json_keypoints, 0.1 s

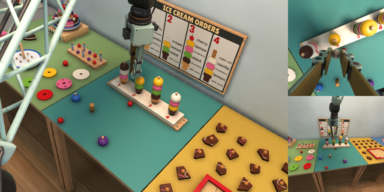R 793 304 168, -2 0 -100, -50 -87 1, 26. Camera 62 -288 883, 60 43 -67, 64 -76 9
{"arm": {"points": [796.0, 303.7, 287.6, 804.8, 324.1, 167.4, 781.6, 283.9, 167.9]}}

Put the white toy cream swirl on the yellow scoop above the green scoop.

{"arm": {"points": [823.0, 296.2, 284.8, 831.6, 311.9, 164.8, 813.7, 280.7, 164.8]}}
